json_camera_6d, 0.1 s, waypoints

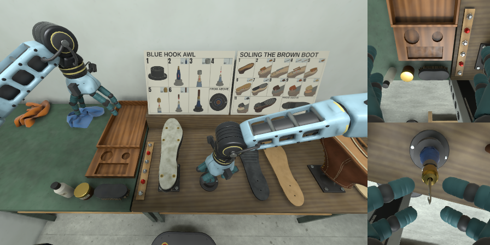R 112 189 509, 0 67 74, 95 -22 20, 25, tips 19 -21 109, 19 21 109, -19 20 109, -19 -21 109. L -304 -49 500, 0 67 74, 100 1 -1, 112, tips 19 66 131, 19 -66 131, -19 -66 131, -19 66 131. Base. Camera 626, 0 -67 -74
{"right": {"position": [0.112, 0.189, 0.509], "rotation": [-0.301, -0.710, 0.636, 0.954, -0.222, 0.204], "gripper": 0.025, "thumb": [0.019, -0.021, 0.109], "index": [0.019, 0.021, 0.109], "middle": [-0.019, 0.020, 0.109], "ring": [-0.019, -0.021, 0.109]}, "left": {"position": [-0.304, -0.049, 0.500], "rotation": [0.020, -0.743, 0.669, 1.000, 0.014, -0.014], "gripper": 0.112, "thumb": [0.019, 0.066, 0.131], "index": [0.019, -0.066, 0.131], "middle": [-0.019, -0.066, 0.131], "ring": [-0.019, 0.066, 0.131]}, "base": [0.000, 0.000, 0.000]}

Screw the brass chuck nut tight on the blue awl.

{"right": {"position": [0.126, 0.179, 0.519], "rotation": [-0.986, -0.123, 0.110, 0.165, -0.732, 0.661], "gripper": 0.024, "thumb": [0.019, -0.021, 0.109], "index": [0.019, 0.021, 0.109], "middle": [-0.019, 0.020, 0.109], "ring": [-0.019, -0.021, 0.109]}, "left": {"position": [-0.304, -0.049, 0.500], "rotation": [0.019, -0.743, 0.669, 1.000, 0.014, -0.013], "gripper": 0.112, "thumb": [0.019, 0.066, 0.131], "index": [0.019, -0.066, 0.131], "middle": [-0.019, -0.066, 0.131], "ring": [-0.019, 0.066, 0.131]}, "base": [0.000, 0.000, 0.001]}
